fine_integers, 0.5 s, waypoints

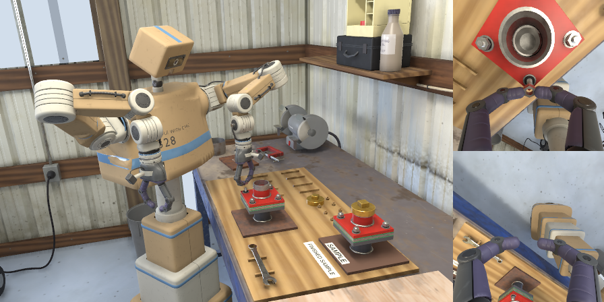R 301 -304 242, 0 1 -100, -100 0 0, 24, tips 0 -21 130, 0 20 130. L 284 137 151, 0 0 -100, 9 -100 0, 12, tips 0 16 129, 0 -13 129. Base. Camera 1109 -952 740, -61 73 -32, 78 62 -7
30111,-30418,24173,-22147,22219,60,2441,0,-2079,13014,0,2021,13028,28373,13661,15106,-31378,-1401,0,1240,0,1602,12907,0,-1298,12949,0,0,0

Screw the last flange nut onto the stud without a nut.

30103,-30399,24179,-22153,22224,56,2450,0,-2083,13006,0,2032,13020,28366,13682,12946,-31382,-1405,-17,0,0,1168,12697,0,-621,12636,-1,-4,-1
